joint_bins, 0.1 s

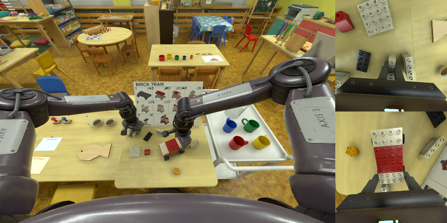R joints 101 20 -124 107 -58 0 -118, 406 -75 67, 0 0 -100, 93 38 0, 72. L joints 89 34 -119 86 -60 1 125, 499 198 17, -1 0 -100, 30 95 0, 15. Torso joints 703. Base. Head -1 50. Camera 134 0 669, 64 -1 -77, -1 -100 0

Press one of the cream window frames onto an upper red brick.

128 128 128 128 128 128 128 180 128 128 128 128 128 128 128 1 128 128 128 128 128 128
